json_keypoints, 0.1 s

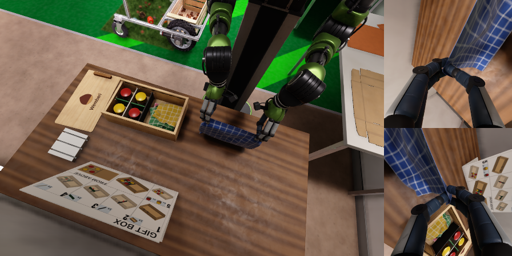R 514 -119 212, 62 2 -78, 76 -27 59, 0, tips 0 -3 146, 12 6 148, -12 3 146. L 515 93 215, 62 -3 -78, -75 -28 -59, 0, tips 0 2 145, 12 -3 148, -12 -5 147. Base. Camera 845 -106 813, -41 -8 -91, -34 94 7
{"right": {"points": [439.2, -121.5, 306.2, 506.3, -116.0, 206.4, 521.4, -121.5, 218.3], "thumb": [0.0, -3.2, 145.7], "index": [11.5, 6.0, 148.5], "middle": [-11.5, 3.1, 146.1]}, "left": {"points": [439.9, 95.9, 309.1, 507.2, 89.8, 209.5, 522.3, 95.5, 221.3], "thumb": [0.0, 2.4, 144.9], "index": [11.5, -3.2, 147.8], "middle": [-11.5, -5.0, 146.7]}, "base": [0.0, 0.0, 0.000]}

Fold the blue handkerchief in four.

{"right": {"points": [457.7, -120.7, 297.9, 522.7, -115.3, 196.7, 538.1, -120.8, 208.3], "thumb": [0.0, 21.3, 130.8], "index": [11.5, -17.1, 136.6], "middle": [-11.5, -14.1, 137.2]}, "left": {"points": [457.7, 95.1, 300.6, 523.3, 89.7, 199.8, 538.6, 95.3, 211.4], "thumb": [0.0, -20.2, 131.2], "index": [11.5, 17.5, 136.1], "middle": [-11.5, 13.9, 136.1]}}
